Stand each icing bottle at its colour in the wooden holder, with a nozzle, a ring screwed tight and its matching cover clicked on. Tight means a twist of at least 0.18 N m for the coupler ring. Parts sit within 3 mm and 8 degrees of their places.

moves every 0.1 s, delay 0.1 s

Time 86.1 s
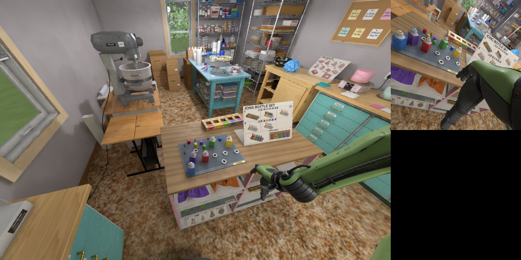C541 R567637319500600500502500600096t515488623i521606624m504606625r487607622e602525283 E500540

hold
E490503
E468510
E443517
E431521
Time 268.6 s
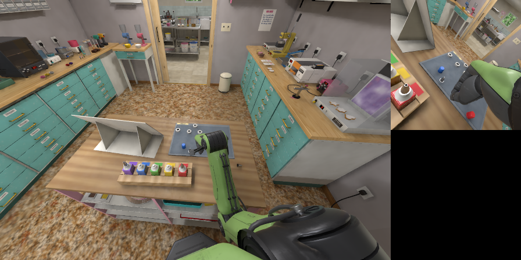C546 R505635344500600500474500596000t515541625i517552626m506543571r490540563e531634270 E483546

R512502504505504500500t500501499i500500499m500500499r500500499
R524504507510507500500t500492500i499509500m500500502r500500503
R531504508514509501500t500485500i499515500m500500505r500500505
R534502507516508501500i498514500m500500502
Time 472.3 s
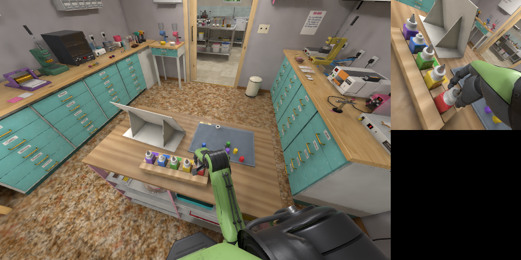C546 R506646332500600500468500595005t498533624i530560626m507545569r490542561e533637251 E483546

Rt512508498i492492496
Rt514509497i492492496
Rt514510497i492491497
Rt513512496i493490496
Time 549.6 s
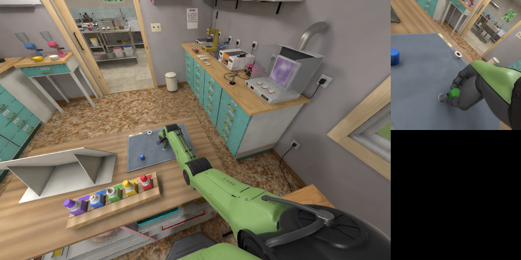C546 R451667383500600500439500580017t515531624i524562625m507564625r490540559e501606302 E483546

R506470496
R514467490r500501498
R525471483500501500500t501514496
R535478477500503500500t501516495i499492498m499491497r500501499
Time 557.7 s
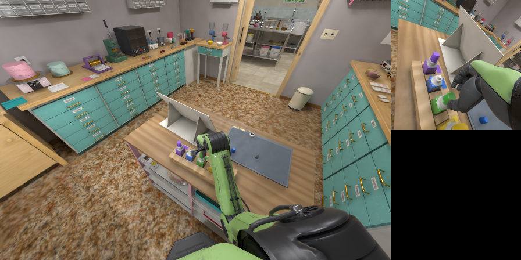C546 R508634344500600500477500597032t515523625i524569625m506571625r490542558e533634269 E483546

R500495500r500499505
R500499500r500499504
Rr500499504
Ri499500500r500499502
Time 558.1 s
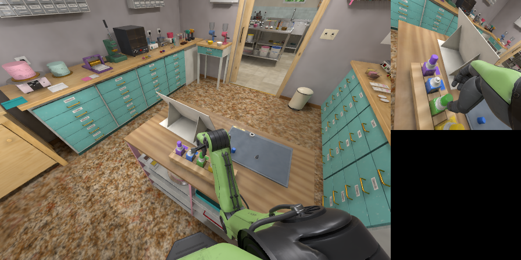C546 R508632344500600500477500597036t515521625i524572625m506572625r490541564e533634272 E483546

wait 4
R499500500t500499500i500502501
Rt500492501i499510502m500492496
Rt500480501i496522501m499478479
R500500500t500472499i494526499m500472459
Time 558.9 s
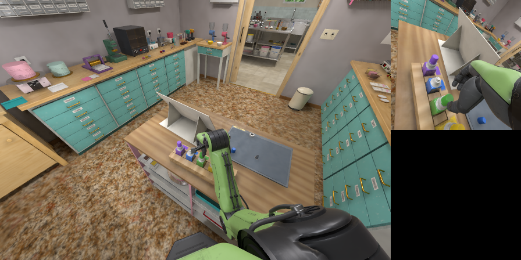C546 R507632344500600500477500597039t515519625i523575626m506570624r490540566e533634271 E483546

Rt500475497i494523496m501481459
Rt500484497i495513497m501493475
Rm501500488
Rm500500495
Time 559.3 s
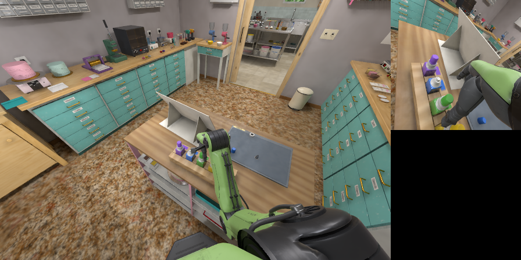C546 R507632344500600500477500597068t515490623i516604624m506543580r490540566e533634271 E483546

hold
R507500502500504500500t500513502i500492502
R520500507500511500500t500517502i500488502m500500499
R531501511499516500500t500515501i500489501
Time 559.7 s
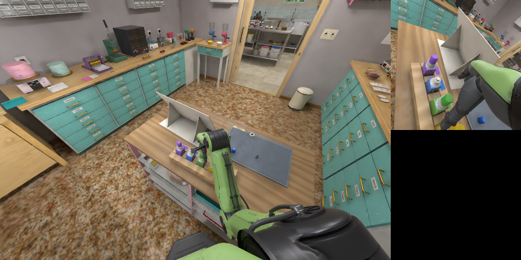C546 R509632344500600500479500598069t515490624i515604624m506543575r490540566e534634272 E483546

R535502513499518500500t500510500i500488500
R535505513500518500500t500510500i500489500
R536510513501518500500t500512500i500489500
R537514512500518500500t500511500i500489500
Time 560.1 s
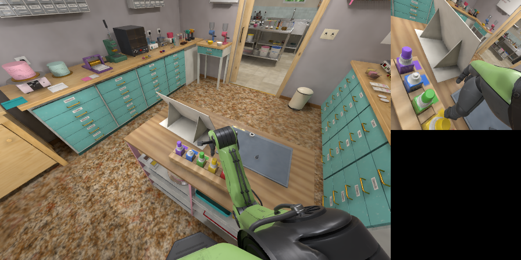C546 R522633349500600499504501600043t515508625i515587626m506543574r490540566e546632275 E483546

R538516513500518500500t500509500i500489500
R539517513500518500500t500509500i500488500
R539517514500518500500t500499500i500498500
R540517514500519500500t501507498i501491498m500500499r500500499
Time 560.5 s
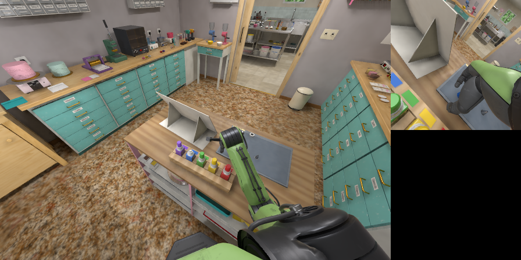C546 R538640354500600499531501595024t515520625i515574626m506543574r490540566e560629275 E483546

R541518514500518500500t500501500i500498500m500501500r500500501
R542519514500518499500t501509498i501491498m500500499r500500499
R543521514500518499500t500501501i499500501m500500501r500500501
R543522514501517500500t500505499i500496499m500500501r500500499
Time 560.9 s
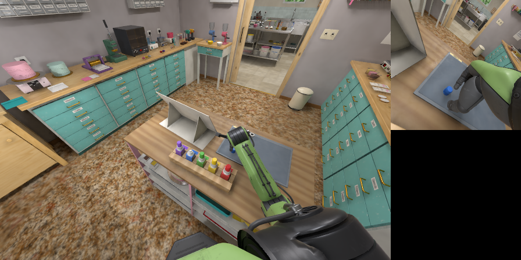C546 R554648360500600499555501583017t515524624i516568625m506544574r490540566e570625276 E483546

R541521513501516500500t501510498i501491498m500500498r500500498
R535518511500513500500t499499500i499502500m500500501r500500501
R528515509500510500500i499505501m500500501r500500501
R519510506501506500500
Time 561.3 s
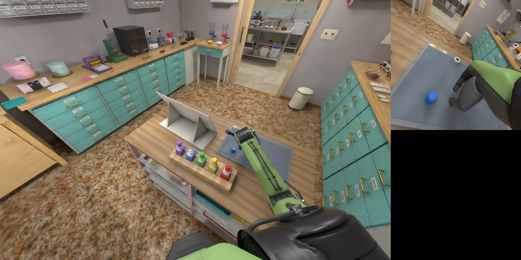C546 R571657366499600499573501568006t516532623i516562624m506543573r490540565e575622278 E483546

hold
hold
Rt500499500
hold
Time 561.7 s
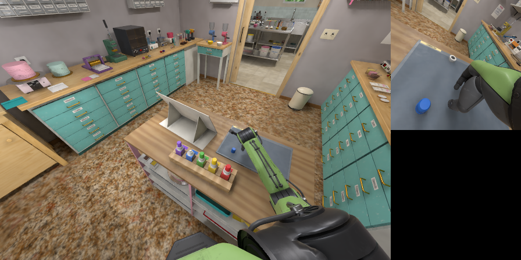C546 R576660367499600500577500564016t515525624i515569625m506543575r490540566e576621279 E483546

hold
B500500499
B500500489
B500500472
R501500499 B500500459
